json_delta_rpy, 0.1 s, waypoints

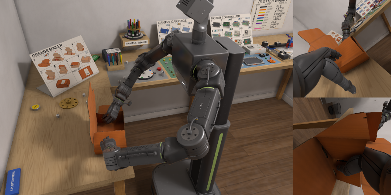R 506 -77 869, 66 -10 -74, 14 99 -1, 0, tips 13 33 104, 18 43 106, 4 43 104, -10 40 101, -23 39 92. L 501 230 952, 2 -35 -94, -7 93 -35, 81, tips 13 12 103, 17 -91 103, 4 -91 104, -10 -92 101, -24 -89 85. Base. Camera 522 986 1769, -18 -80 -57, -98 22 1

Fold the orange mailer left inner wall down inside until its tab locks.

{"right": {"position": {"x": -0.6, "y": 0.2, "z": -3.5}, "rotation": {"roll": 0.1, "pitch": -0.9, "yaw": 0.1}, "thumb": {"thumb_x": 3.8, "thumb_y": 25.0, "thumb_z": -12.1}, "index": {"index_x": -2.3, "index_y": -21.4, "index_z": -11.4}, "middle": {"middle_x": 0.1, "middle_y": -1.7, "middle_z": -0.7}, "ring": {"ring_x": -0.1, "ring_y": -1.7, "ring_z": -0.7}, "little": {"little_x": -0.7, "little_y": 0.5, "little_z": 0.6}}, "left": {"position": {"x": -0.4, "y": -2.0, "z": 0.0}, "rotation": {"roll": 0.0, "pitch": 0.2, "yaw": 0.3}, "thumb": {"thumb_x": 0.0, "thumb_y": 0.5, "thumb_z": -0.2}, "index": {"index_x": 0.0, "index_y": -0.6, "index_z": -0.1}, "middle": {"middle_x": -0.3, "middle_y": -0.4, "middle_z": 0.0}, "ring": {"ring_x": 0.0, "ring_y": -0.5, "ring_z": -0.2}, "little": {"little_x": -0.1, "little_y": 0.0, "little_z": 0.2}}, "base": {"forward": 0.1, "left": -0.3, "turn_left": 0.0}}
